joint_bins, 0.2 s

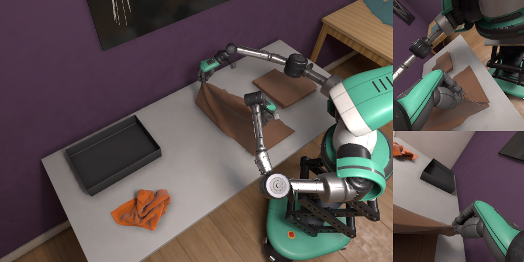R joints 99 37 -78 43 108 -53 -35, 755 -287 180, 19 13 -97, 83 51 23, 0, tips 13 41 125, 22 50 126, 5 52 126, -12 47 122, -27 49 109. L joints 100 22 -64 92 117 -94 -48, 410 -27 260, 3 5 -100, 57 82 5, 0, tips 13 -38 125, 22 -49 125, 3 -49 127, -13 -48 122, -28 -49 109. Torso joints 197. Base. Camera 483 834 1279, 16 -58 -80, -96 -26 0

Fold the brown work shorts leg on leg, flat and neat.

124 136 130 138 129 132 125 0 128 128 128 128 128 128 128 128 128 128 128 128 128 128 128 126 125 126 133 125 133 133 1 128 128 128 128 128 128 128 128 128 128 128 128 128 128 128 128 128 128 128
